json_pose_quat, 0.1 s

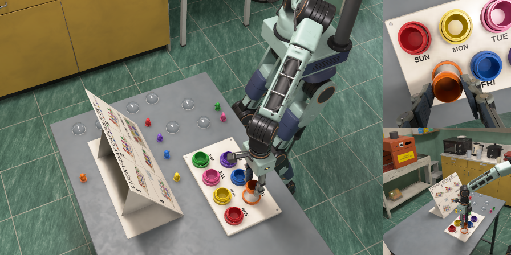R 446 450 895, -1 0 -100, 1 -100 0, 46. Base. Camera 955 1077 2160, -26 -57 -78, -90 43 0
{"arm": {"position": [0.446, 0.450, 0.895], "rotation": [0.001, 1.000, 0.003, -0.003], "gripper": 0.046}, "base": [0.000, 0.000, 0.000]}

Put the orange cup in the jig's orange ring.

{"arm": {"position": [0.446, 0.450, 0.888], "gripper": 0.037}}
